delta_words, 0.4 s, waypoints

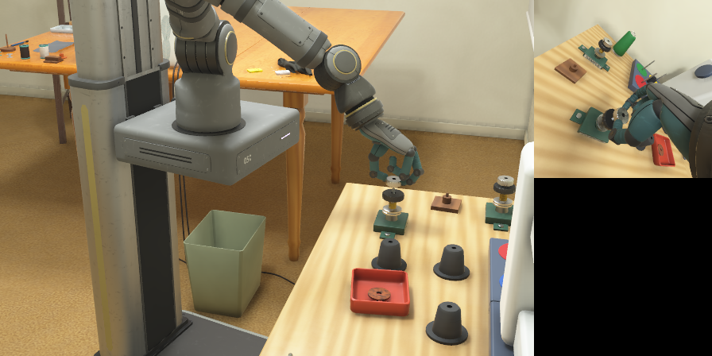R 210 467 1098, 0 100 0, 86 0 -51, 12, tips 14 22 90, 14 56 92, 5 38 53. Base. Camera 544, 0 38 92, 100 0 0

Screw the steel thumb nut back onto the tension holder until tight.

R down 3 tipaway 0 close 12t500504498i501493497m500500501
